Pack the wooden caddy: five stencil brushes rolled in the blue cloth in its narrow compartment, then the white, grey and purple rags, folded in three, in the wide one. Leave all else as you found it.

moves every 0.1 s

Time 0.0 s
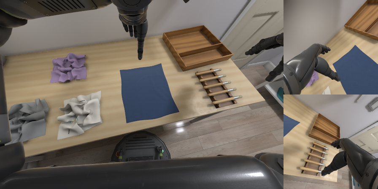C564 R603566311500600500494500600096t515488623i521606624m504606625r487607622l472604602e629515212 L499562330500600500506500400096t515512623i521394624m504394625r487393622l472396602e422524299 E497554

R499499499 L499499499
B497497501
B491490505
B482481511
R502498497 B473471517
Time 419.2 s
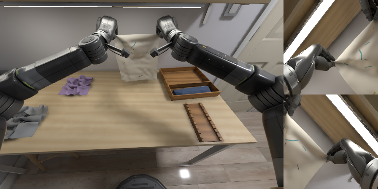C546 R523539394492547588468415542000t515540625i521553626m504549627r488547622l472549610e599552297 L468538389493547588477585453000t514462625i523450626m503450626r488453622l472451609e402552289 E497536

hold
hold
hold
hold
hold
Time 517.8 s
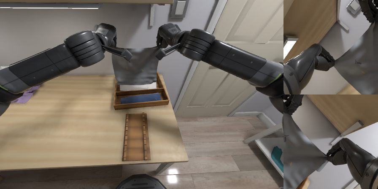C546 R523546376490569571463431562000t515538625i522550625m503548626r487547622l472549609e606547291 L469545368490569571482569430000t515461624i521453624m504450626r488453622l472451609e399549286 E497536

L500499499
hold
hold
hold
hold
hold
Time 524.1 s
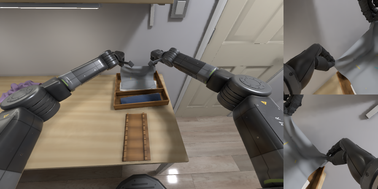C547 R522590411493587548462453579000t515538625i522550625m503548626r487547622l472549609e581557304 L468589404493587548484547413000t514461624i521453624m504450626r488453622l472451609e418563296 E497536

R501507489498500499500 L501506490498500499500
R501506489497500500500 L501506490498500499500
R501507489 L501507490497500499500
R502507490497500500500 L501507490497500500500
R500507490 L501507490
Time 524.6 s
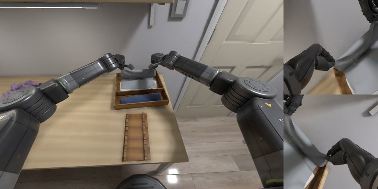C547 R523594407494589545461456581000t515538625i522550625m503548626r487547622l472549609e584559303 L468593400494589545484544411000t514461624i521453624m504450626r488453622l472451609e416564295 E497536

R501506490498500500500 L501506490498500500500
R501507489498500500500 L501507490498500500500
R502506490497500500500 L501506491497500500500
R501507490 L501507491
R501507490498500499500 L501506491498500499500
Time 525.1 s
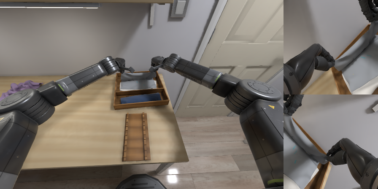C547 R523598402494591541461460583000t515538625i522550625m503548626r487547622l472549609e587560302 L469597395494591541484540410000t514461624i521453624m504450626r488453622l472451609e414566294 E497536

R501507489498500499500 L501507490498500499500
R501507490497500499500 L501506490497500499500
R500507490497500500500 L501507490497500500500
R501507490497500500500 L501507490497500500500
R501507490498500500500 L501508491497500500500
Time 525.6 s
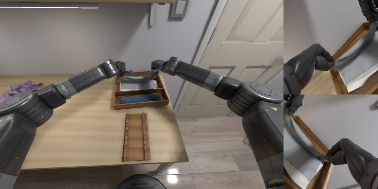C547 R524602397495593537461464585000t515538625i522550625m503548626r487547622l472549609e590561301 L470601391495593537485536408000t514461624i521453624m504450626r488453622l472451609e412567293 E497536

R502507490498500500500 L501507491
R500507490497500499500e502498499 L501507491497500499500
R501506490497500499500 L501507491497500499500
R500506491497500499500 L501507491497500500500
R501507490497500500500 L501507491497500500500
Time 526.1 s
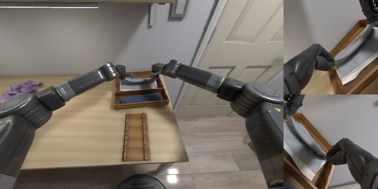C547 R524606393496594533461468586000t515538625i522550625m503548626r487547622l472549609e592561300 L470605387496594533485532406000t514461624i521453624m504450626r488453622l472451609e411569292 E497536

R501508491496500500500 L501507491497500500500
R502507491497500500500 L501507491497500499500
R501507490497500499500 L501507491497500499500e499500499
R501507490497500499500 L500507491497500500500
R500506491497500500500 L500506491497500500500
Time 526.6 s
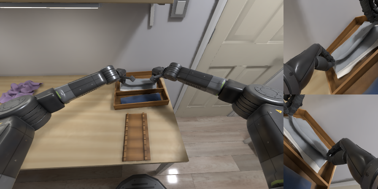C547 R525610389496596529461472588000t515538625i522550625m503548626r487547622l472549609e593562299 L471609383497596528485528405000t514461624i521453624m504450626r488453622l472451609e410570291 E497536

R501506492497500500500 L501507492497500500500
R500503494 L501504495
R500501497
hold
hold
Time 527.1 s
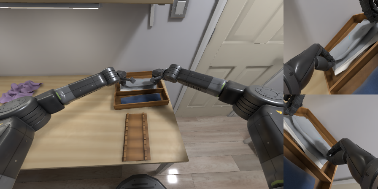C547 R525613387497597526461475588000t515538625i522550625m503548626r487547622l472549609e594563299 L471612381496597526485525404000t514461624i521453624m504450626r488453622l472451609e410571291 E497536

R500498499
hold
hold
R500498499 L500498499
R500497499
hold
R500498499
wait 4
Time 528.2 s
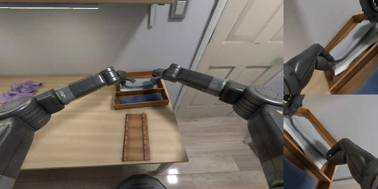C547 R525612387497597526461475588000t515538625i522550625m503548626r487547622l472549609e594563299 L471612381497597526485525404000t514461624i521453624m504450626r488453622l472451609e410571291 E497536

hold
R500499498t501511496i499494498m501498498r500502500l500502500 Lt501491497i500503499m500503498r500498500l500499500
R500500497t501503498i499503500m500506500r499509501l499507500 L500499498t501499499i500495501m500495499r499492500l499494501
Rt500493499i499512500m501512499r499515501l499516500 L500500497t501508500i501486502m500488499r500484500l499485501
R500500497t500489500i499515500m500516500r500519501l500519500 Lt501512500i501484501m500485500r500481501l500483500
